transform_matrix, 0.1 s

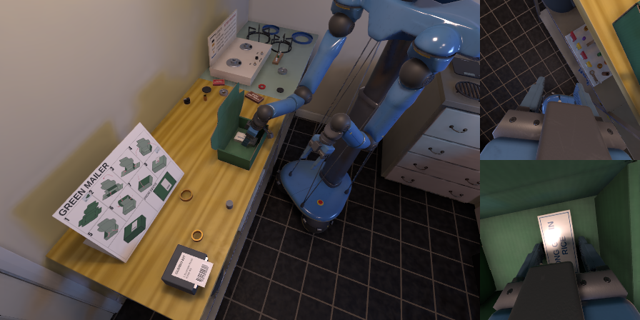R 599 -122 21, 22 -26 -94, -76 -65 0, 71. L 457 200 124, 41 0 -91, 1 -100 0, 60. Base. Camera 1060 672 1003, -29 -54 -79, -90 44 3
right matrix: 0.616 -0.756 0.223 0.599 -0.711 -0.655 -0.257 -0.122 0.340 0.000 -0.940 0.021; gripper: 0.071
left matrix: 0.912 0.014 0.409 0.457 0.014 -1.000 0.002 0.200 0.409 0.004 -0.913 0.124; gripper: 0.060
base: 0.000 0.000 0.000

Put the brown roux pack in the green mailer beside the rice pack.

right matrix: 0.616 -0.756 0.223 0.599 -0.711 -0.655 -0.256 -0.122 0.340 -0.001 -0.940 0.031
